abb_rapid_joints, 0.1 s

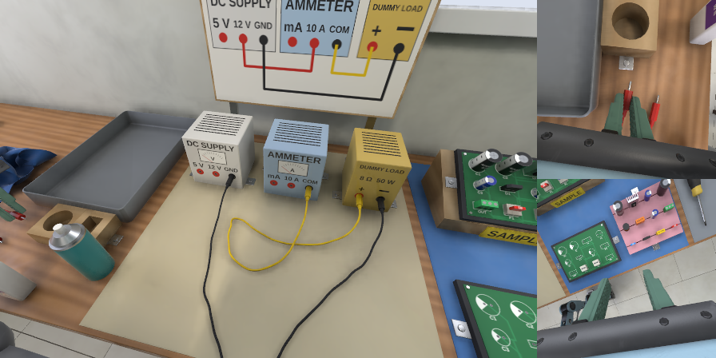R joints -48 78 124 121 105 -115 30, 303 -510 1065, 25 -4 -97, -15 -99 0, 49. L joints 126 87 -101 70 116 -93 -115, 396 614 832, -5 -42 -91, -99 12 0, 11. Torso joints 329. Base. Head 14 44. Camera 219 20 1233, 70 17 -69, 24 -97 0
T_ROB_R: MoveAbsJ [-47.9,77.7,124.1,121.1,105.0,-115.4,30.4], vmax, fine, tool0;
T_ROB_R: g_MoveTo 49.0;
T_ROB_L: MoveAbsJ [125.9,87.1,-101.3,70.3,115.6,-93.2,-114.6], vmax, fine, tool0;
T_ROB_L: g_MoveTo 11.2;
Set_torso [328.7];
Set_base [0.0,0.0,0.0];
Set_head [14.0,44.0];

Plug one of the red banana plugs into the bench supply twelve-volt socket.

T_ROB_R: MoveAbsJ [-47.9,77.7,124.1,121.0,105.0,-115.3,30.3], vmax, fine, tool0;
T_ROB_L: MoveAbsJ [129.1,88.4,-96.7,74.2,114.5,-96.2,-103.1], vmax, fine, tool0;
T_ROB_L: g_MoveTo 0.0;
Set_base [0.1,0.0,0.0];
